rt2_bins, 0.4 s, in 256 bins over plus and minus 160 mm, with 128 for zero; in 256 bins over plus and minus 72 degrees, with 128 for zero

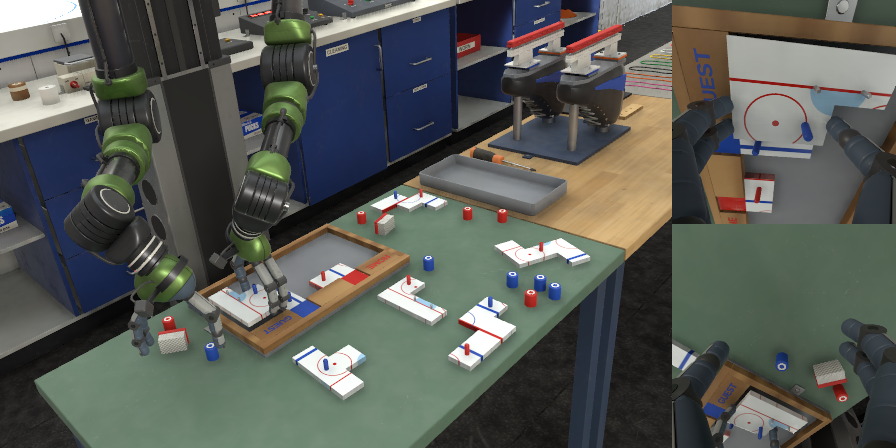R 380 -359 99, 1 0 -100, -76 -66 -1, 103, tips 0 -61 146, 12 59 147, -12 60 147. L 307 -153 46, 1 2 -100, -100 2 -1, 83, tips 0 48 145, 12 -52 146, -12 -52 146. Base. Camera 1170 -701 693, -67 59 -46, 70 71 -10

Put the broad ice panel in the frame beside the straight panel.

0 128 128 128 128 128 128 45 128 128 128 128 128 128 128 128 128 128 128 128 128 128 129 117 128 128 128 128 128 128 128 128 128 128 128 128
